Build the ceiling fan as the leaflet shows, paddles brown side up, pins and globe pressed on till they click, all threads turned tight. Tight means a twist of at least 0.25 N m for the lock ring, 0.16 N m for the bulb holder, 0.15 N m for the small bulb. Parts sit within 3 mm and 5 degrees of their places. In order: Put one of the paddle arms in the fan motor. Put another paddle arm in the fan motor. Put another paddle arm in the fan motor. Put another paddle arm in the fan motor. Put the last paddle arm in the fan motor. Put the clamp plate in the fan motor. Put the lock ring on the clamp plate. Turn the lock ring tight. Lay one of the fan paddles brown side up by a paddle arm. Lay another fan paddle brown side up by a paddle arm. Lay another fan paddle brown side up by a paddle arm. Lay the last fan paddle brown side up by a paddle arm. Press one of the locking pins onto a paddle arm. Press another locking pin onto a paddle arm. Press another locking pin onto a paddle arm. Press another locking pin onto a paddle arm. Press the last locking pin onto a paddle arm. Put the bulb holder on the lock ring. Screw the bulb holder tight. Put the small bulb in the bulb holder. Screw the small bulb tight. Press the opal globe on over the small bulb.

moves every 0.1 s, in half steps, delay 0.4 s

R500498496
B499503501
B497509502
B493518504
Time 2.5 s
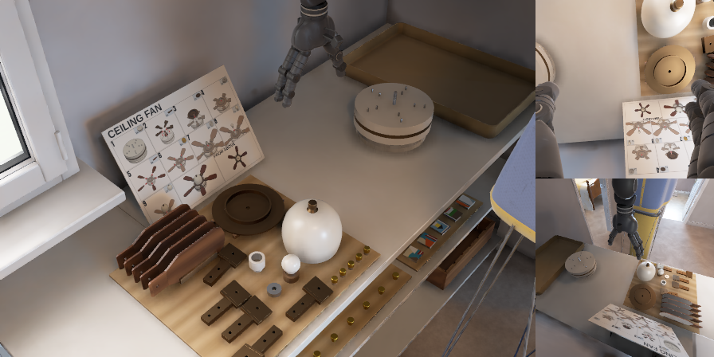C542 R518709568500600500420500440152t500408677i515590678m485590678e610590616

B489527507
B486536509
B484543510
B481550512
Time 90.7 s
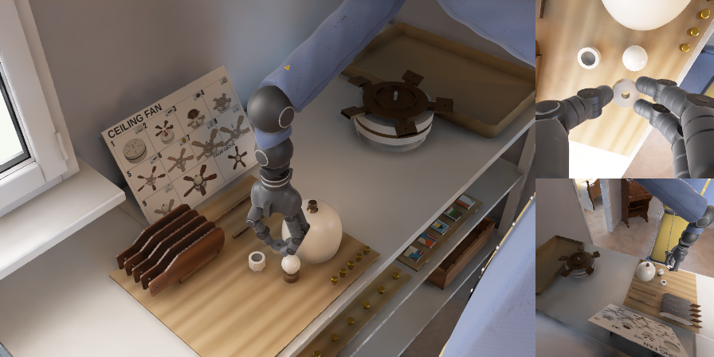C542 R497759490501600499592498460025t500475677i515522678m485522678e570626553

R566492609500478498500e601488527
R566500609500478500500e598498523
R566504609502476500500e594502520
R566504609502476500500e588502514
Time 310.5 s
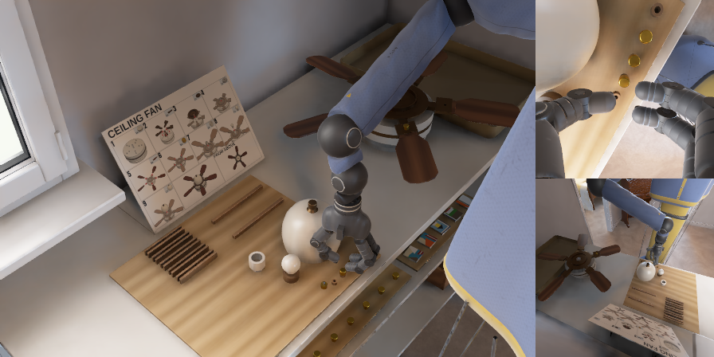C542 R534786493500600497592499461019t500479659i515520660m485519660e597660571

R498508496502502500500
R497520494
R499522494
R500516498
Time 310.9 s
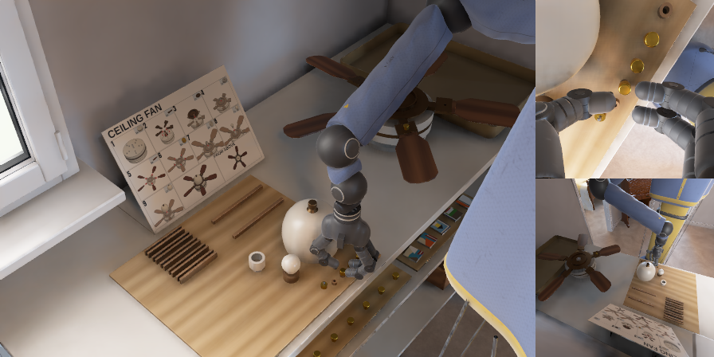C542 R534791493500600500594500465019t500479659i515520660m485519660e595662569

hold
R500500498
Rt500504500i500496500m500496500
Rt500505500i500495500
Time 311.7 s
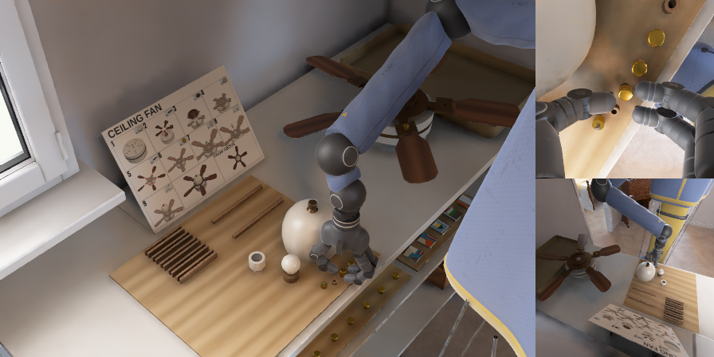C542 R533796492500600500593500465017t500479659i515519660m485519660e595666568

Rm500495501
Ri500501499m500495500
Rt500502499i500498499m500500499
Rt500505498i500496498m500500498
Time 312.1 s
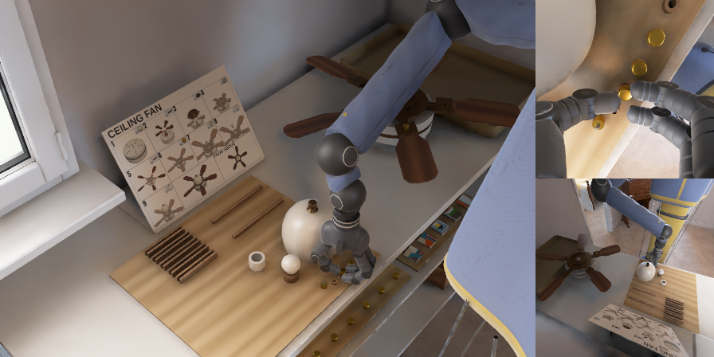C542 R533796492500600500594500465007t500484659i515515660m485513660e595665568

Rt500507497i500494498m500499498
Rt500505498
hold
Rt500505498
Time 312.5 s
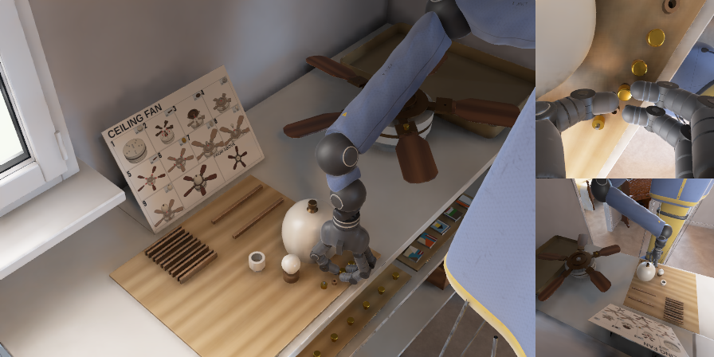C542 R533796492500600500593500465007t500482659i515515660m485508660e595666568

Ri500493497
hold
hold
R500476496
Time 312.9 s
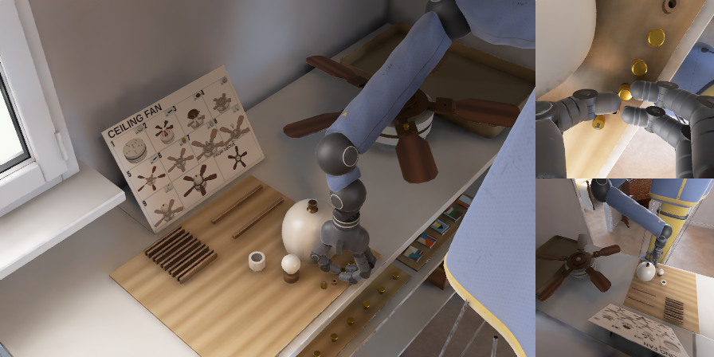C542 R533796492500600500593500465004t500484658i515515661m485507658e595665568

R500450498
R501418506500502500500e502440520
R503396516500504498500
R503382536500508498500
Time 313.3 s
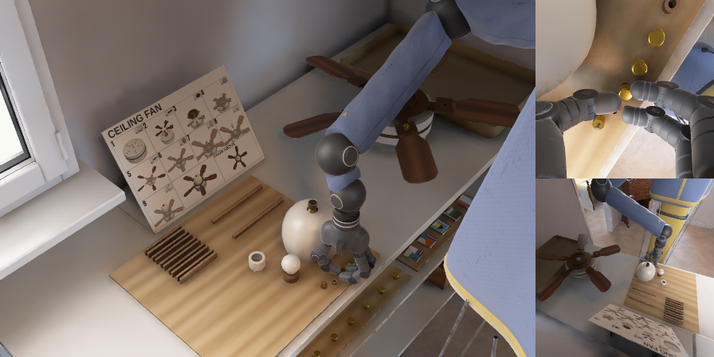C542 R533796492500600500594500465004t500485659i515515661m485507658e595665568

R505388558500514496500
R510408585499520494500
R511432605499524494500
R510458620497528494500
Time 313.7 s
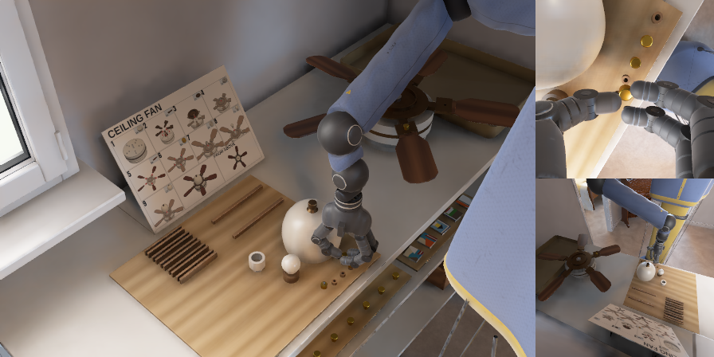C542 R534780494500600501593500463004t500485659i515515661m485507658e595654572

R511478624497528492500e569450530
R513492627499528492500e550438522
R509498626499530494500e550458518
R511500630498530496500e558484517
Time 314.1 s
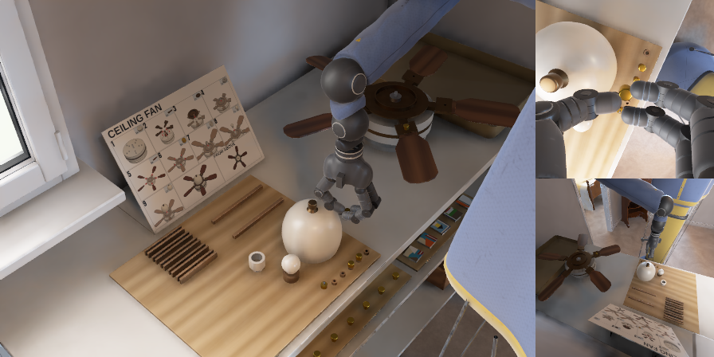C542 R536760512502600500587498451004t500485659i515515661m485507658e607638580

R515502629498530496500
R516502631497530494500
R513502629497530494500
R511500630500528496500e518492504
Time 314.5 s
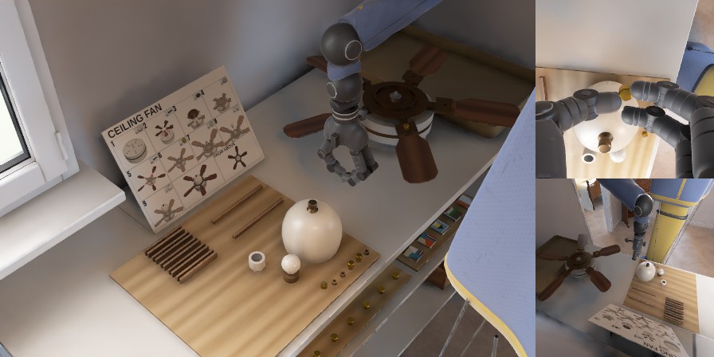C542 R538757540507600497574493433004t500485659i515515661m485507658e620628586

R513502627500528496500e498474502
R511500628498530496500e492482499
R511498630498530496500e490504497
R515502629498530496500e482518496
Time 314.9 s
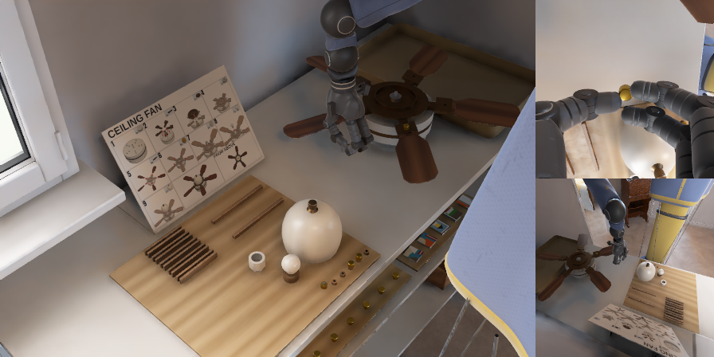C542 R541758566509599492558488420004t500485659i515515661m485507658e630628588

R515504627498530498500e473522494
R514506613498526498500
R512512595500522498500
R507522556502514498500
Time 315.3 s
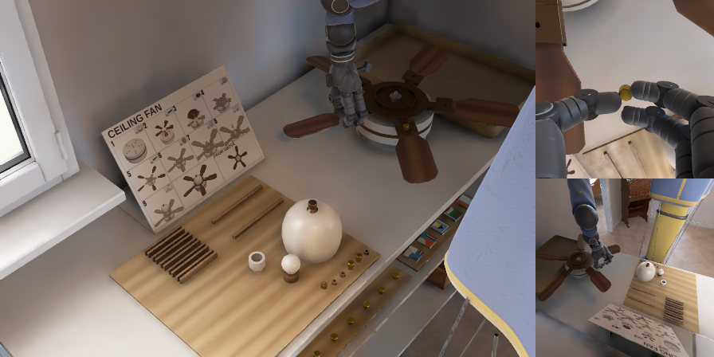C542 R544759599510598486536483408004t500485659i515515661m485507658e630624588

R504532518502506498500
R502524498
hold
hold
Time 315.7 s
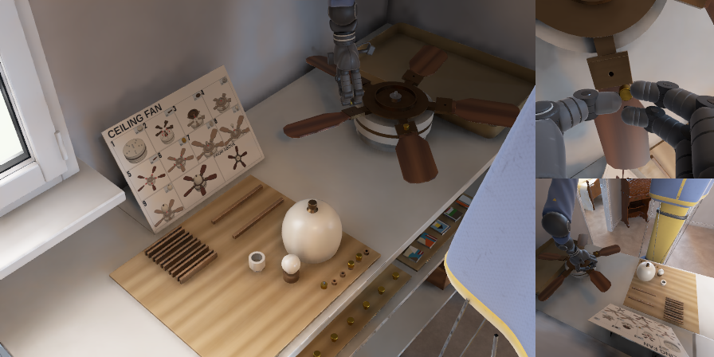C542 R547761622509598481518479404004t500485659i515515661m485507658e624629587

hold
hold
hold
hold
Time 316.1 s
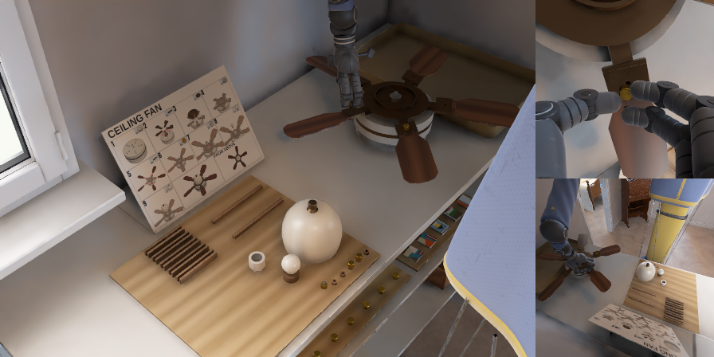C542 R548766627509598480513479403004t500485659i515515661m485507658e621633586

R499496494
hold
hold
hold
R502500496500500502500
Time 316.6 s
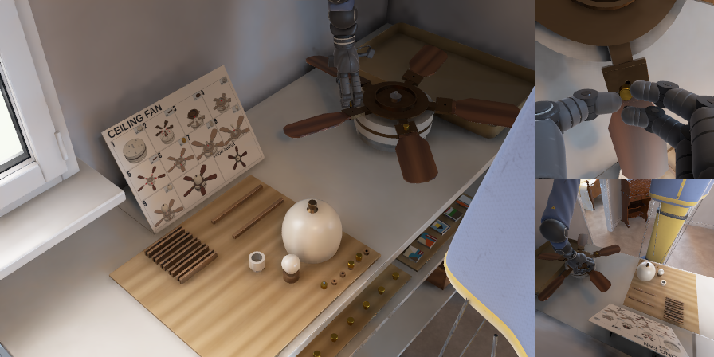C542 R548766627509598481513480403004t500485659i515515661m485507658e621633586

R506504495t500504498i500492496
R508504495
R503502494500500502500
R501500494
hold
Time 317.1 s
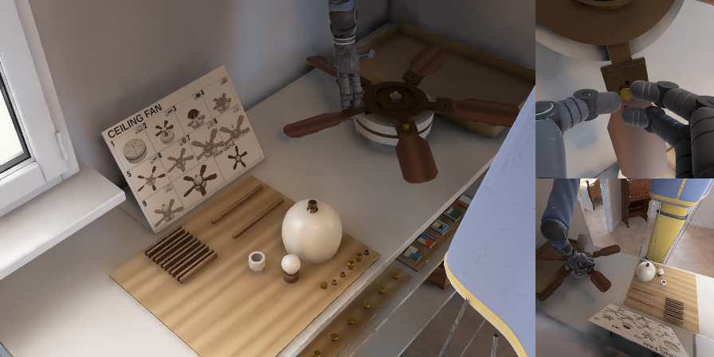C542 R548766627508598481513480403004t500485659i515515661m485507658e622633586

hold
hold
hold
hold
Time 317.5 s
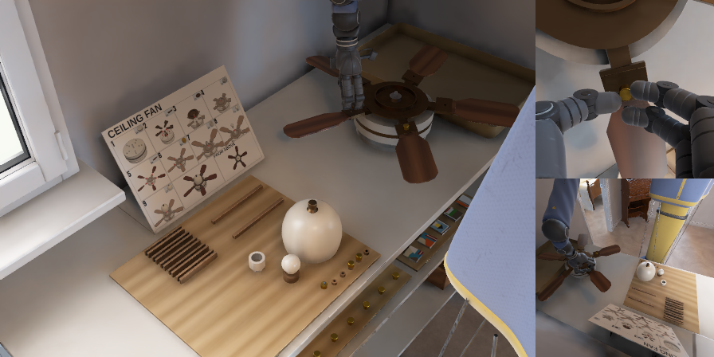C542 R549768627507598481514480403004t500485659i515515661m485507658e624634586

R502496496
hold
R502496498
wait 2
R499502494
R497504494
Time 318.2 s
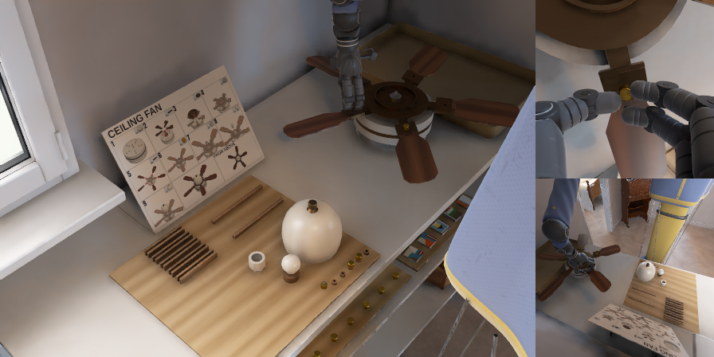C542 R550768627507598481514480403004t500485659i515515661m485507658e625634587

R497506494
R499504494
hold
R500500496
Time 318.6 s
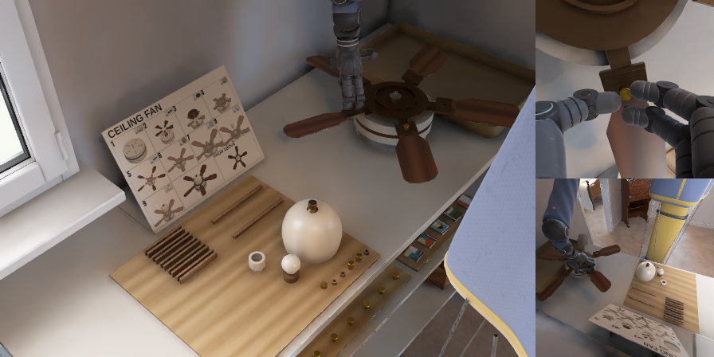C542 R550768627507598481514480403004t500485659i515515661m485507658e625634587

hold
hold
R500502496t500507497i500490494m500497499
R500504496498500498500t500510494i500487492m500495497
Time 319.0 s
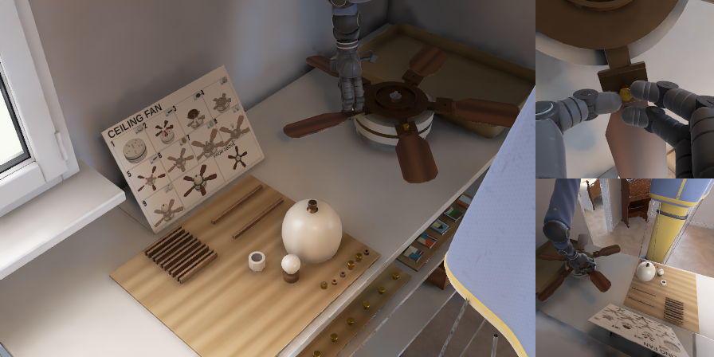C542 R549769626507598481514480403004t500485659i515515661m485507658e624635586

R500506496
R499506494t500511494i500486492m500496498
R499504494500500500500t500510495
Rm500499500
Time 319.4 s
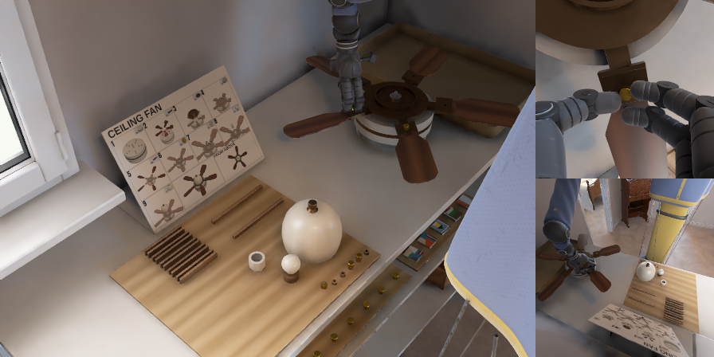C542 R549769626507598481514480403004t500485659i515515661m485507658e624635586

hold
hold
R499506494500500502500t500515492i500481490m500496498
R501510494500500504500t500517490i500479488m500494496
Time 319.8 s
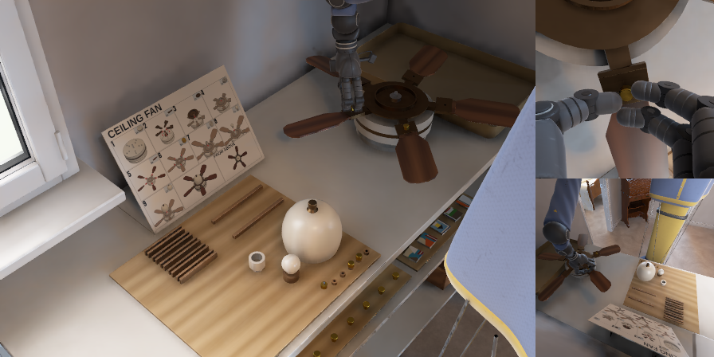C542 R549770626508598480513479403001t500486658i515516660m485502655e622636586

R501510494501502506500t500517490i500478488
R501512494m500495497
hold
hold
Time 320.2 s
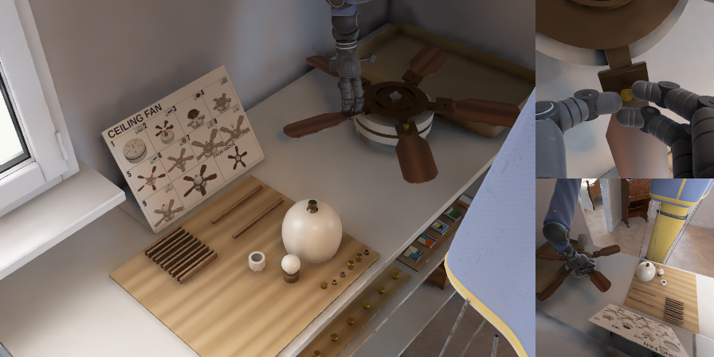C542 R549770626508598480513479403000t500486658i515516660m485501655e623636586

hold
R499512494500498498500t500521487i500473484m500492495
R499516494499498494500t500522486i500472483m500492494
R497518492499498494500t500524483i500474486m500491494
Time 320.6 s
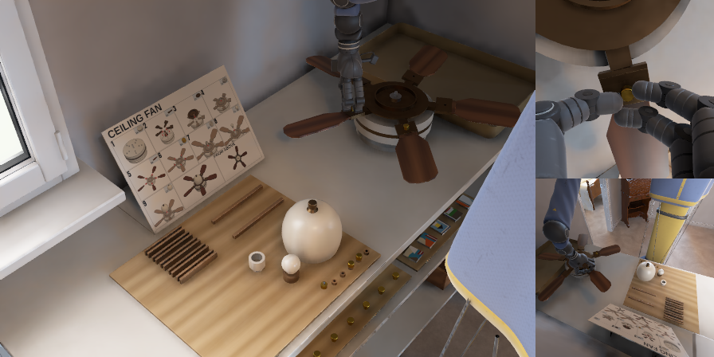C542 R550770626505598480513479403000t500486658i515517661m485499655e625636586

R497518492499498494500i500473486
hold
hold
hold
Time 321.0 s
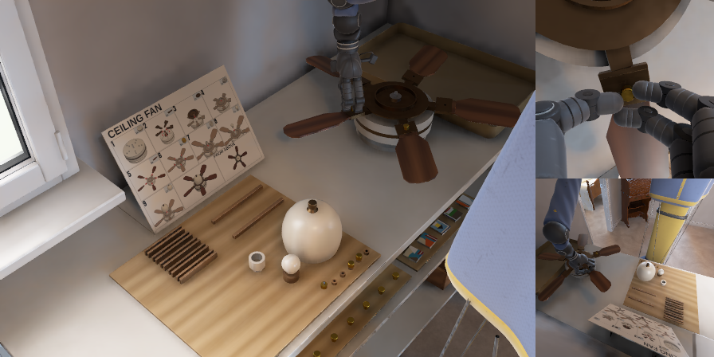C542 R549770627507598479513478403000t500487658i515517661m485499655e622636586

R501514492498500496500
R499518492495500494500
R497518492495500492500
R497520492495498494500
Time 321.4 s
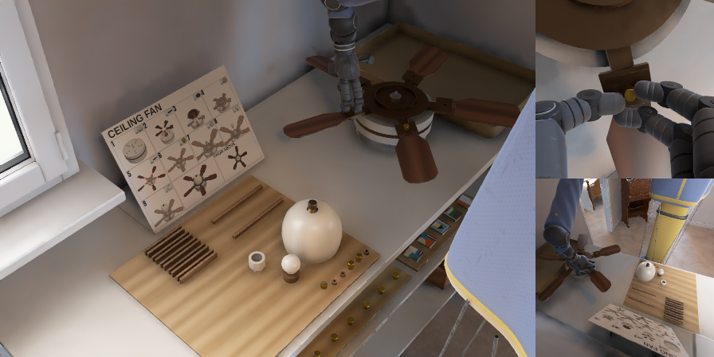C542 R549771627510597479513477403000t500489657i515519662m485499655e618637584

hold
hold
hold
R499508494
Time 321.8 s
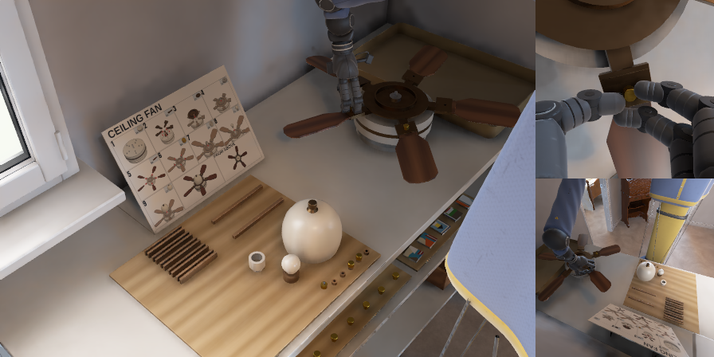C542 R549771627514596476512474404000t500489657i515519661m485499655e611639582

R497498494
R497498494
Rt500522484i500470484m500490493
hold
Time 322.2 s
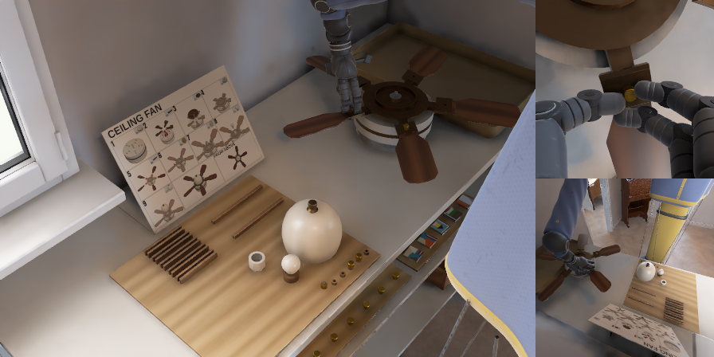C542 R549772627515595474512472405000t500489656i515519661m485499655e608640580

hold
R496500498t500523483i500469483
R494502501
R494502503
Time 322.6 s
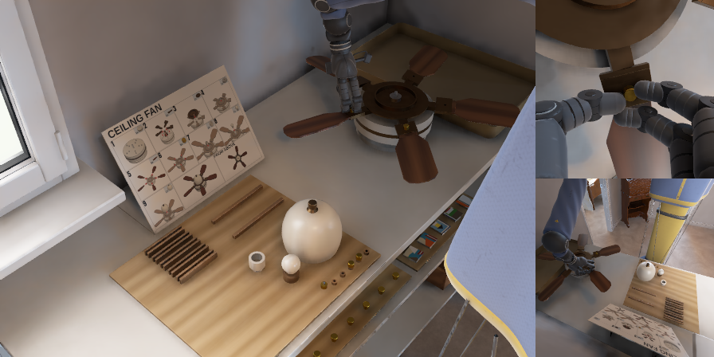C542 R549771627515595474513472405000t500489657i515519662m485499655e609640581

hold
hold
hold
R496504500
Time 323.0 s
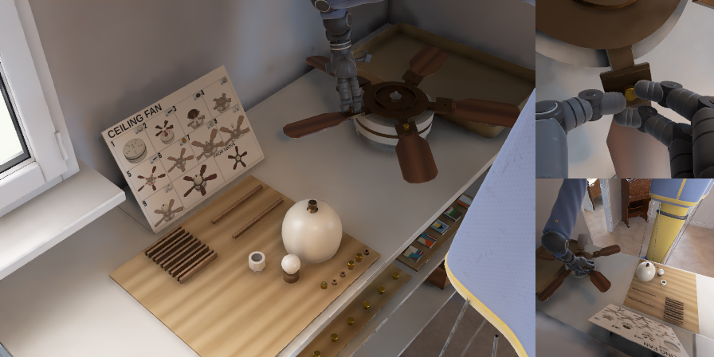C542 R549771627515595474512472405000t500490658i515519663m485499656e608640581

R494504503
hold
hold
R496504496t500517487i500475488m500491494
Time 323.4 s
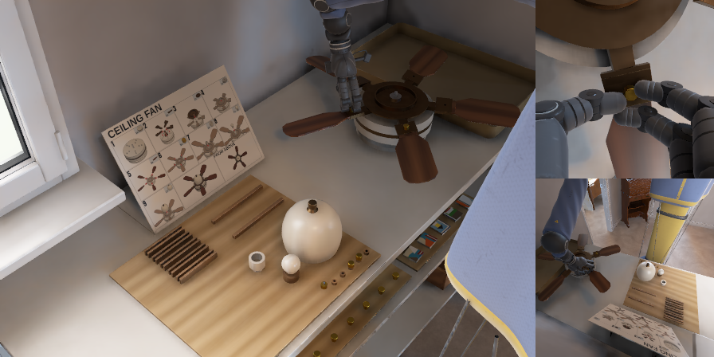C542 R549771628515595474512472405000t500490658i515520663m485499656e607640580

R497502494t500506496i500491497m500497498
Rt500499500i500500501m500501500
Rt500498500i500502500m500502500
Rt500496500i500504500m500503500
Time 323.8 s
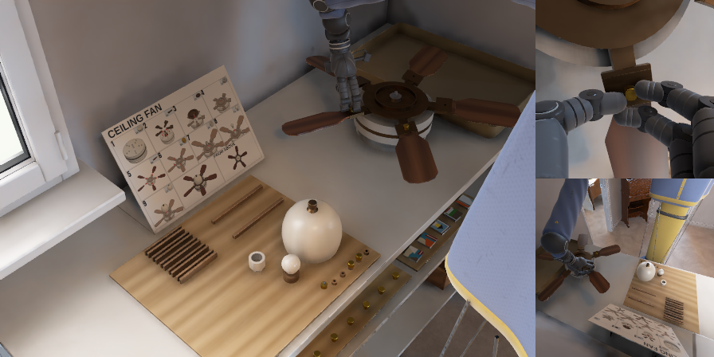C542 R549771628515595474512472405000t500490658i515520663m485499656e606641580

Rt500496500i500504500m500504500
Rt500491500i500507498m500517502
Ri500506498m500517503
Rt500493501i500504498
